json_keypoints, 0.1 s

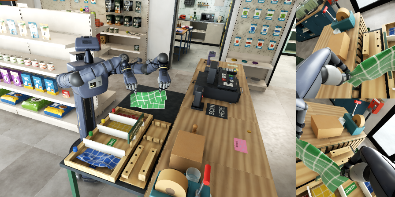R 588 13 365, 9 18 -98, 89 -45 0, 0, tips 14 43 125, 17 54 126, 7 45 63, -10 43 56, -22 42 51. L 687 147 364, -4 -6 -100, -83 56 0, 0, tips 11 -39 125, 17 -51 125, 6 -45 63, -10 -43 56, -22 -42 51. Base. Camera 1394 -737 929, -59 64 -49, 71 70 5
{"right": {"points": [577.2, -8.1, 482.7, 578.7, 17.4, 365.0, 596.5, 8.4, 365.0], "thumb": [14.1, 42.9, 125.4], "index": [17.0, 54.0, 126.4], "middle": [6.5, 44.9, 62.8], "ring": [-9.8, 43.2, 55.6], "little": [-21.9, 41.7, 50.9]}, "left": {"points": [691.9, 154.0, 484.0, 678.8, 152.7, 364.3, 695.4, 141.5, 364.3], "thumb": [11.4, -39.2, 125.1], "index": [16.7, -50.7, 125.4], "middle": [6.4, -45.0, 62.9], "ring": [-10.0, -43.1, 55.8], "little": [-22.0, -42.0, 50.7]}, "base": [0.0, 0.0, 0.000]}

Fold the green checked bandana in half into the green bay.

{"right": {"points": [576.4, -7.5, 483.0, 578.0, 17.9, 365.3, 596.0, 8.8, 365.3], "thumb": [17.3, 68.7, 114.7], "index": [20.8, 27.5, 114.5], "middle": [6.5, 44.4, 63.1], "ring": [-9.9, 42.8, 55.7], "little": [-21.3, 41.2, 51.2]}, "left": {"points": [691.1, 154.5, 484.4, 678.2, 153.1, 364.6, 694.8, 141.9, 364.7], "thumb": [17.8, -65.7, 114.5], "index": [21.5, -26.5, 113.6], "middle": [6.5, -45.0, 62.8], "ring": [-10.2, -43.4, 55.7], "little": [-21.7, -42.0, 50.6]}, "base": [0.0, 0.0, -0.118]}
